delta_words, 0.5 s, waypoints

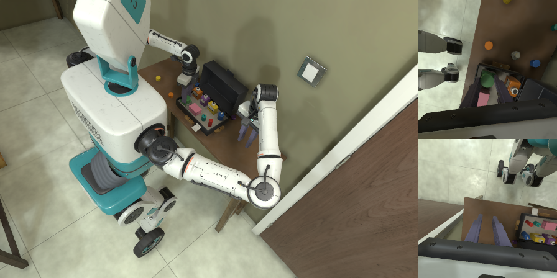R 252 783 560, 0 100 0, -67 0 74, 30. L 15 917 895, 0 100 -1, 43 0 90, 39. Base. Camera 980, 11 81 58, 99 -14 0

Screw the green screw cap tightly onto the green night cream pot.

R right 0 tipaway 0 L down 2 cw 54 tipright 1 close 10 B500500500
